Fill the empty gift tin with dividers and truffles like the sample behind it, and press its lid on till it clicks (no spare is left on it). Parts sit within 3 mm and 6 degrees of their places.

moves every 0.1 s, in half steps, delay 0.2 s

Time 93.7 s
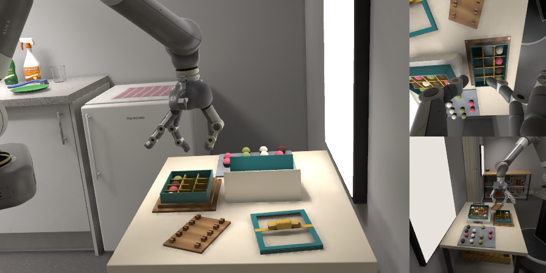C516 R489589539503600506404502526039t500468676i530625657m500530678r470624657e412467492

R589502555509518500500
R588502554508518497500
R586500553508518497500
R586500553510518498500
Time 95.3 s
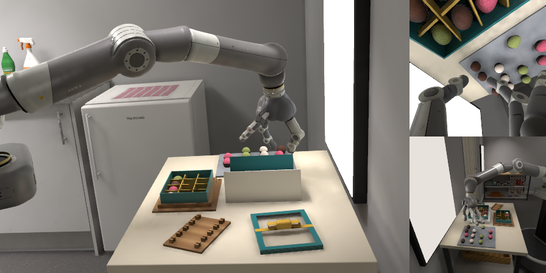C516 R549609577512596525426492566039t500468676i530625657m500530678r470624657e453522516

R498506499
R500500500
hold
hold
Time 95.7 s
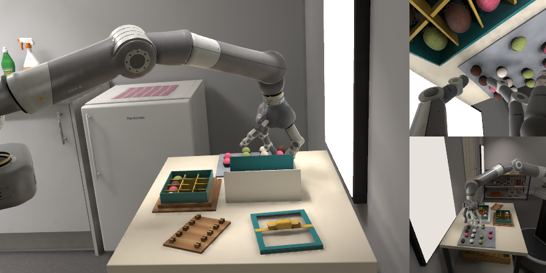C516 R549612577513596525426493567039t500468676i530625657m500530678r470624657e454523515

hold
R501514498t500505500m500495500
R501526498
R503530499t500505500m500495500
R503526499t500505500m500495500
R500518500t500505500m500495500
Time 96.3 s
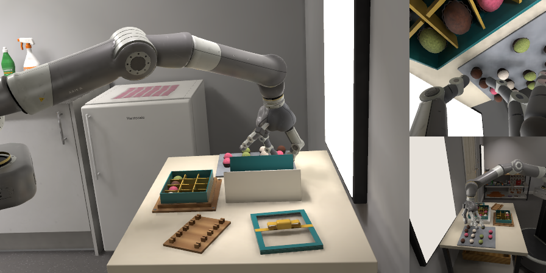C516 R549615577513596525426493567035t500469676i530625657m500528678r470624657e454525515

R500508500t500505500m500495500
Rt500505500m500495500
Rt500502500i500499501m500496499r500499501
Rt500502499i500496503m500495498r500495504
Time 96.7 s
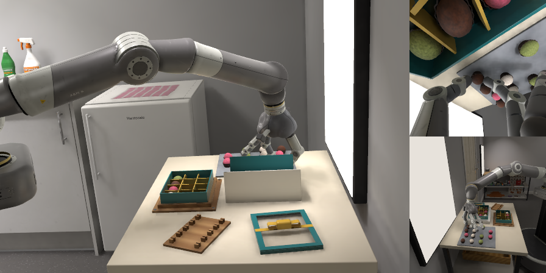C516 R549619576513596525426493567024t500475676i530625657m500522678r470624657e455527516

R500498500t500504498i500494505m500492497r500494505
R500488500i500494505m500493498r500493506
R498474499t500505499i500492506r500494505
R492456498500498500500i500493506r500493505
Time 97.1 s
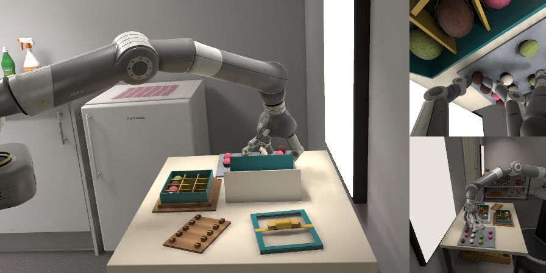C516 R549619576513596525426493567022t500476676i530620661m500521678r470620661e455527516

R483444499500494500500i500494504r500492505
R461444498500492500500r500493505
R438454496500490500500
R418468495500488500500i500497502
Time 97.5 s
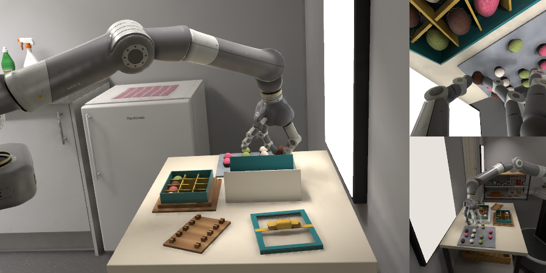C516 R547611576513596526425493565021t500476676i530613666m500521678r470612666e453520514

R409484493499486502500
R403494490501486503500
R401500485499484502500
R401500481499484502500
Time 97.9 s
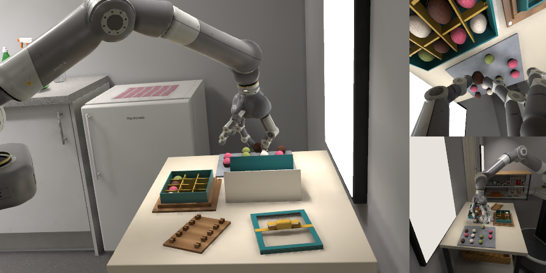C516 R528603575511596527418493557021t500476676i530609669m500521678r470608669e445501507

R403500477501484503500
R407500468499484502500
R409500464499486502500
R410502461499486502500
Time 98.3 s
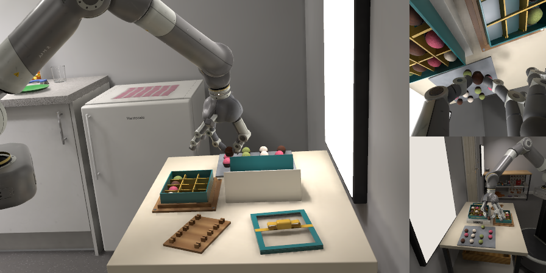C516 R508603571508596528413493548021t500476676i530608669m500521678r470608669e436487498

R414508458498486504500
R425518463500488504500
R442530473501492503500
R465538481499494502500
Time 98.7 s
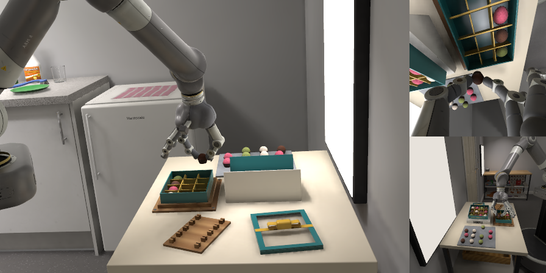C516 R486604561505596528408493538021t500476676i530608669m500521678r470608669e426477491

R480538491
R493530497
R498518499
R500508500
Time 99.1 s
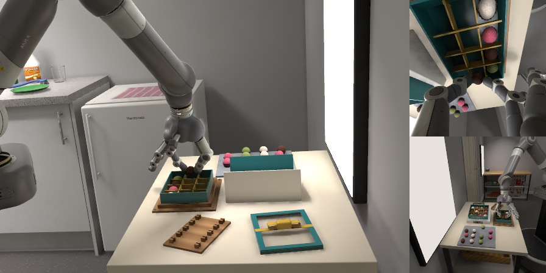C516 R478612558503596528406493534021t500476676i530608669m500521678r470608669e426477488

hold
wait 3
R506498496t500502499m500497499
R509498495t500501500m500499500
R506498496t500498500m500502500
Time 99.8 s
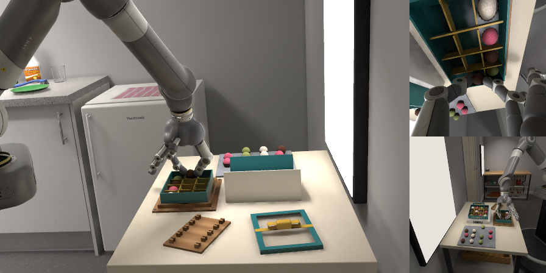C516 R478614558503596528406492534021t500476676i530608669m500521678r470608669e427478488

Rt500497500m500503500
hold
Ri500507495r500507495
Ri500511492r500511492
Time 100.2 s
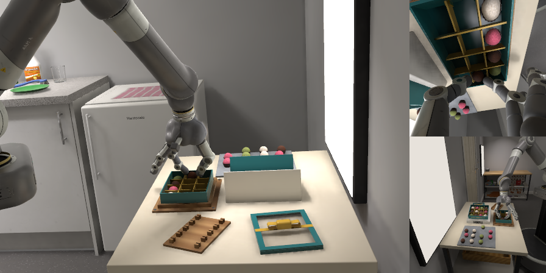C516 R480614557503596528406492534024t500475676i530608669m500523678r470608669e428478488

Ri500513491r500513491
Rt500497500i500510492m500503500r500510492
R500494500494500495500t500494500m500506500r500506495
R503490499485500491500i500503497
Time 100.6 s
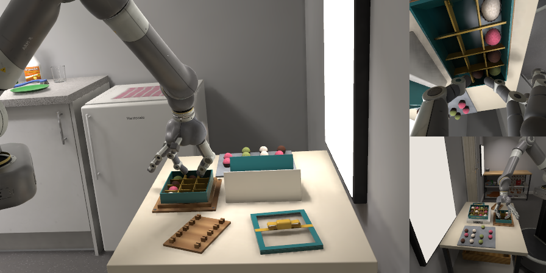C516 R480614557503596528406492534028t500473676i530616664m500524679r470616664e428478488

R508486502475500488500i500505496r500502498
R513488501467502485500
R515492500466502484500i500503497
R518496499468502483500
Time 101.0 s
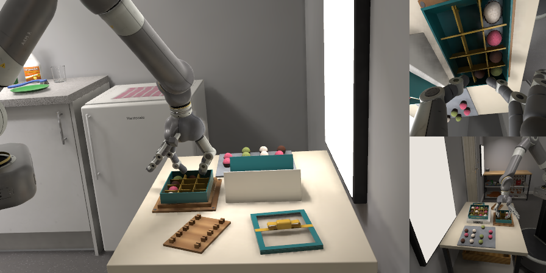C516 R481612557508598518406502535038t500468676i530622660m500530679r470624658e424475496

R519498498475502486500
R512498499485502491500
R505500498
hold
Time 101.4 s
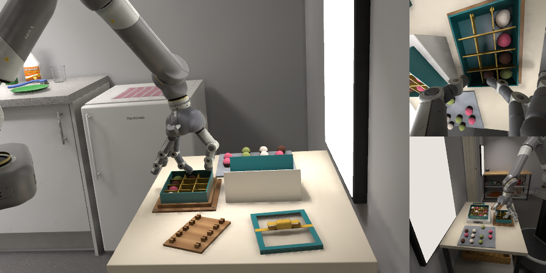C516 R485611556519598496408520533039t500468676i530625657m500530679r470624657e419473512

hold
hold
R499504502
R500508500
